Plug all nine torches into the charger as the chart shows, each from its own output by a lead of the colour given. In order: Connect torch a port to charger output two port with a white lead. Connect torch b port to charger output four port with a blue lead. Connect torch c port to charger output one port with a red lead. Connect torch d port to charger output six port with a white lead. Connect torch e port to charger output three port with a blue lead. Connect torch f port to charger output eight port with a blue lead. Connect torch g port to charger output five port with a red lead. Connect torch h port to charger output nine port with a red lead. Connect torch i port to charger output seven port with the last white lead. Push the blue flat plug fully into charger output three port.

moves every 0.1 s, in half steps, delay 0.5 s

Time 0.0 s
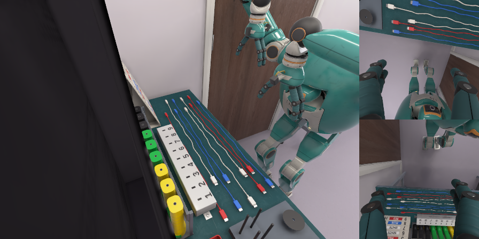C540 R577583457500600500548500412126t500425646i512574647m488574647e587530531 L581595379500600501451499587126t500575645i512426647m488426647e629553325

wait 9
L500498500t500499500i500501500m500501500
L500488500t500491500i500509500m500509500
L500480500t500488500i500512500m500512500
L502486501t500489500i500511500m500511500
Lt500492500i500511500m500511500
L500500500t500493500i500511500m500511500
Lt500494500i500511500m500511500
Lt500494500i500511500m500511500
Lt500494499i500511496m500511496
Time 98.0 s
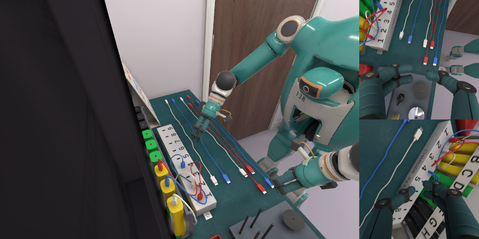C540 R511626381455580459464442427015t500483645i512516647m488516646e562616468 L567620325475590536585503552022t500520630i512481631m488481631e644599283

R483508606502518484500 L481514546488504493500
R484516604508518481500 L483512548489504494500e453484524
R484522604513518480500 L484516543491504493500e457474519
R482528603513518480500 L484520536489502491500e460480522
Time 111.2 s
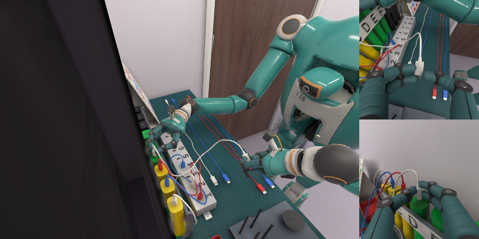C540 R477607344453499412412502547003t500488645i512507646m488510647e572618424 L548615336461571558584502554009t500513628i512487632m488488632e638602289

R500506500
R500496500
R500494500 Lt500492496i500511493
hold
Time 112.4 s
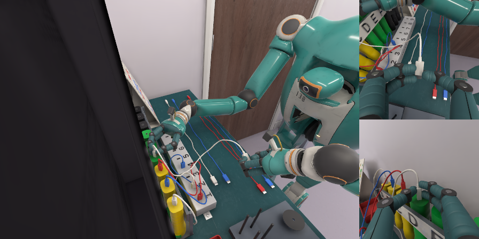C540 R477608344453500412412502547003t500488645i512507646m488510647e572619424 L548615336461572558584503554009t500514629i512487632m488489631e638602288

R500504503i500504501m500503500
R507504513t500499500 L498502503503498502500
R515502527502498501500 L492502507505498504500
R526500538505494507500t500501500i500499500e518520522 L487502513508496506500
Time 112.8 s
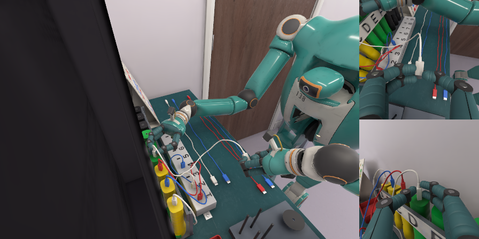C540 R477608344453499412412502547011t500485645i512513646m488514646e572618424 L548615336461571558584503554009t500514629i512487632m488489631e638601288

R533494546513488513500t500496500i500504500m500505500e512520533 L482500519511494509500
R537488544522480520500t500493500i500507500m500507500 L478502521514494511500
R537484537529474528500 L477502523514492514500
R537478527534468534500m500504500 L476502524514492514500
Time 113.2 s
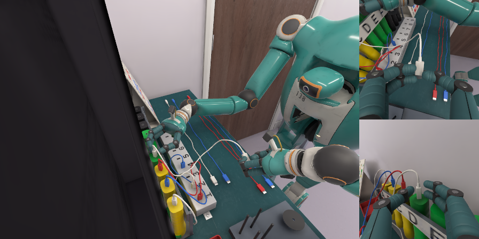C540 R479608348454500411411501546018t500482645i512517647m488517646e574620426 L547616337459569559583503555009t500514629i512487632m488489631e638603289

R537476524538464540500 L476504524516492512500
R537474521539464541500 L475504526516492512500
R538474520540464539500 L475504526514492514500
R538474520539464538500 L476502524514492514500
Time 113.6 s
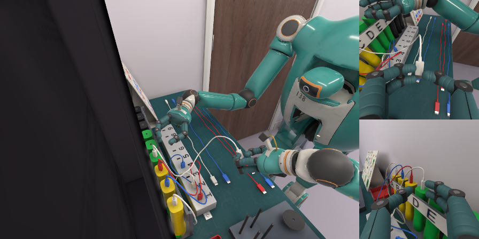C540 R487606356465508407407482533028t500476645i512522647m488522646e574623435 L542616342451560563580504559009t500514629i512487632m488489631e639608293

R538474520539464538500 L476502524516492512500t500491494i500510494m500507497
R536478518538466540500 L476502524516492512500
R537484521538468542500 L476504524514492514500
R537494521534472547500 L476504524514492514500
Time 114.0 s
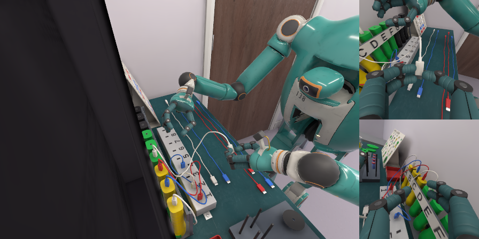C540 R495601361485529406414450498031t500475645i512524647m488524647e563618446 L537616347442547566576504564009t500514629i512487632m488489631e639614300

R535500523530472549500 L475504526516492512500
R537508524529474551500 L475504526516492512500
R536510526528476552500e498494532 L475502526514492514500
R537514524528476552500 L477504525516492512500
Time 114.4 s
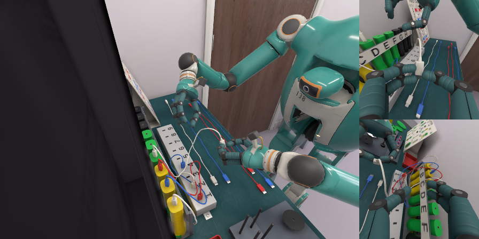C540 R504597365496554416437433461031t500475645i512524647m488524647e554609452 L531616353434534567572504569009t500514629i512487632m488489632e640619307

R535514523526476554500 L476502527516492512500
R534516522526476554500 L475502526513492513500
R529516518526476548500 L476504524513492513500
R521520506520480539500 L477504523514492511500
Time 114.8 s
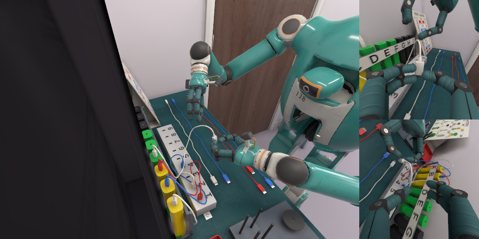C540 R512598371487568428476428435031t500475645i512524647m488524647e552606460 L525616359427519566568502574009t500514629i512487632m488489632e639624316

R507524495515486530500 L478504521513494510500
R497522488509492517500 L485502516509496507500
R491516485 L490500510506496505500
R495510491 L496500505
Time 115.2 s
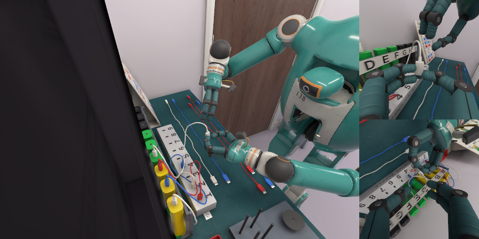C540 R520602376468574440520444420031t500475645i512524647m488524647e552604468 L519617365422503563563499578009t500514629i512487632m488489632e638627326

R500504497500500500500
hold
hold
R491506495501494496500t500504500i500495500m500496500 Lt500490493
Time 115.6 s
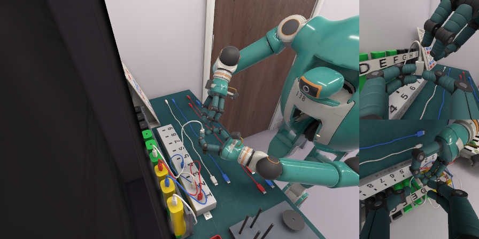C540 R519606374463573443530451418031t500475645i512524647m488524647e552604468 L516617368420495560560498580009t500514629i512487632m488489632e636628333

R483512492501490493500t500505500i500494500m500495500
R481514488t500505500i500494500m500495500
R484516488t500505500i500494500m500495500
R487512490t500505500i500494500m500495500
R489508494t500505500i500494500m500495500
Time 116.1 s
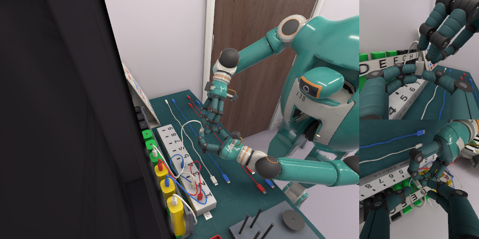C540 R519607373464573443531451418031t500475645i512524647m488524647e552604468 L516617368420495560560498580009t500514629i512487632m488489632e636628334

Rt500505500i500494500m500495500
Rt500505500i500494500m500495500
Rt500505500i500499499m500495500 L500498500
Rt500505500i500500499m500495500
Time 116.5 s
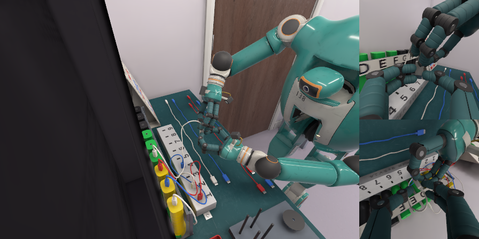C540 R515610371468575442532450419018t500481645i512516647m488518647e551604467 L516617368420495560560498580009t500514629i512487632m488489632e636628334

Rt500505500m500495500
Rt500505500m500495500 Lt500492494i500509495m500506497
Rt500499500m500495500
Rt500499500m500494500 Lt500491493i500510494m500507496
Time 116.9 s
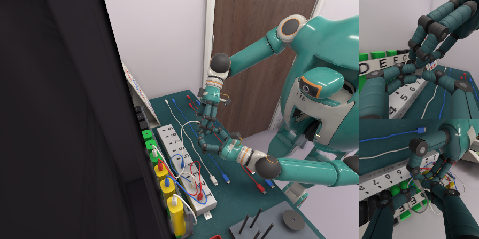C540 R514610370468574441532450419007t500488645i512512648m488512647e551604467 L516617368420495560560497580009t500514629i512487632m488489632e636628334

Ri500499500m500493500
Rt500506498i500496499m500495498
Rt500518491i500486494m500487492
Rt500527484i500478490m500479487
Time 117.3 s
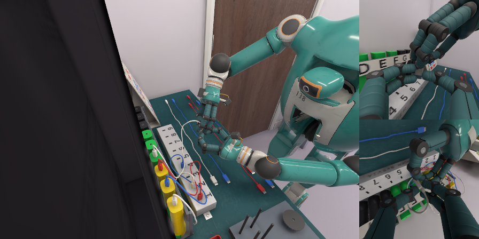C540 R514610370468574441532450419001t500492646i512513647m488508647e551604467 L516617368420495560560497580009t500513628i512487632m488488632e636628334

Rt500526483i500478489m500480488
Rt500519489i500482493m500486493 Lt500495497i500506496m500505498
Rt500515492i500486494m500490495 L501500498t500499500i500501500m500501500
Rt500512494i500488496m500493497 Lt500501500i500499500m500499500
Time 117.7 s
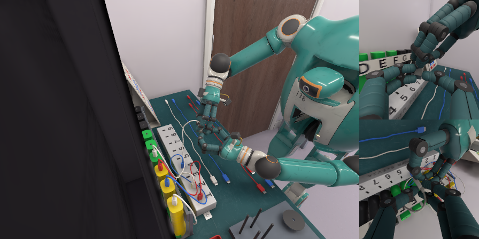C540 R514610370468574441532450419000t500492645i512513647m488504647e551604467 L516617368420495560560498580009t500513627i512486632m488488632e636628334

Lt500503500i500497500m500497500
L504500498t500504500i500495500m500496500
Rt500513493i500487495m500491496 L512502491t500507500i500492499m500491499
R497500500t500514492m500491495 L524502483t500505501i500495499
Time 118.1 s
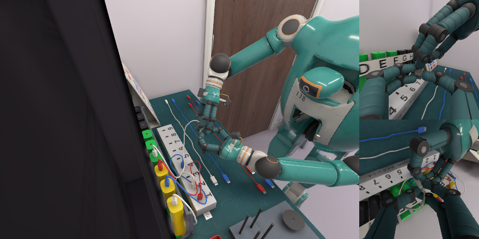C540 R514611370468575442532451419000t500495644i512512646m488500645e551604467 L516617368420495560560498580009t500513627i512487632m488488632e636628334

R488502503500506500500t500512494i500488496m500492496 L537502473498502499500m500496499
R473502505500514500500 L547504466494502495500t500501501i500500499
R458504508499522502500i500488495 L548504464486502492500t500501501
R443504511500530503500 L545502469480504487500
